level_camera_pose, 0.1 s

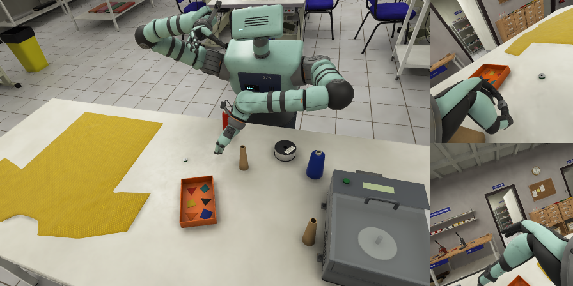R -52 323 774, 52 27 -81, -77 -26 -58, 81, tips 13 -10 103, 18 89 104, 3 90 105. L -61 694 708, -29 94 16, 46 -1 89, 6, tips 15 -25 90, 15 -51 92, 5 -38 55. Camera 1563, -8 68 73, 99 11 0
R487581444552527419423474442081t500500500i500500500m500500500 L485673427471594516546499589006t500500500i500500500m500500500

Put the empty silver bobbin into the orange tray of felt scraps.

L476673417469594515543500590000t500497499i501505498m500500498
